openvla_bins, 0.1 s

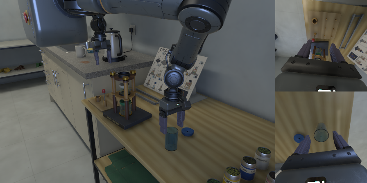R 136 139 844, 3 93 38, -84 23 -49, 76. L -194 -169 1227, 10 97 24, 88 -20 43, 63. Base. Camera 1312, -2 -93 -38

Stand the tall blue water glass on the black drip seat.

128 135 131 128 128 128 205 128 128 128 128 128 128 172 128 128 128
